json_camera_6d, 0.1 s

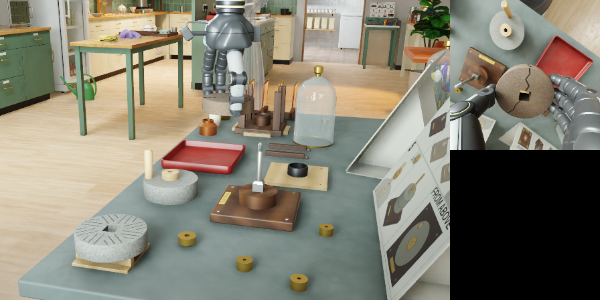R 6 -107 1053, -2 96 29, -24 -29 93, 103, tips 0 -64 176, 30 54 178, 0 62 178, -30 55 178. Camera 1190, 2 -95 -30
{"arm": {"position": [0.006, -0.107, 1.053], "rotation": [-0.971, 0.049, -0.232, -0.236, -0.288, 0.928], "gripper": 0.103, "thumb": [0.000, -0.064, 0.176], "index": [0.030, 0.054, 0.178], "middle": [0.000, 0.062, 0.178], "ring": [-0.030, 0.055, 0.178]}}

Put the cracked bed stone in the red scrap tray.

{"arm": {"position": [-0.011, -0.120, 1.100], "rotation": [-0.949, 0.071, -0.308, -0.315, -0.287, 0.905], "gripper": 0.088, "thumb": [0.000, -0.035, 0.174], "index": [0.030, 0.043, 0.177], "middle": [0.000, 0.038, 0.177], "ring": [-0.030, 0.042, 0.177]}}
